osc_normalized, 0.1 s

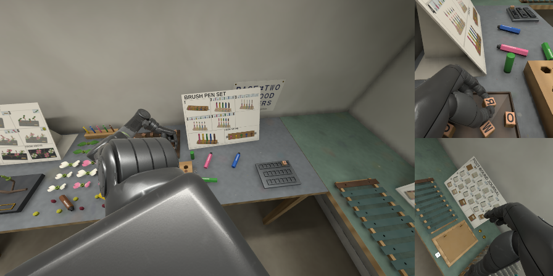R 441 -411 481, 0 0 -100, 100 0 0, 96, tips 15 -12 123, 21 106 124, 4 106 125, -13 107 122, -28 104 102. L 147 586 30, -11 -57 -82, -98 18 0, 3, tips 17 -33 124, 17 -59 125, 7 -45 63, -10 -43 56, -22 -42 51. Base. Head 57 48. Camera 32 66 671, 37 55 -75, 83 -55 0

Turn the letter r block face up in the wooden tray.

[0.000, 0.000, 0.000, 0.000, 0.000, 0.000, -1.00, 0.000, 0.000, 0.000, 0.000, 0.000, 0.000, 0.000, 0.000, 0.000, 0.000, 0.000, 0.000, 0.000, 0.000, 0.000, -0.001, 0.000, -0.006, 0.000, 0.000, 0.000, 1.00, 0.000, 0.000, 0.000, 0.000, 0.000, 0.000, 0.000, 0.000, 0.000, 0.000, 0.000, 0.000, 0.000, 0.000, 0.000, 0.000, 0.000, 0.000, 0.000, 0.000]
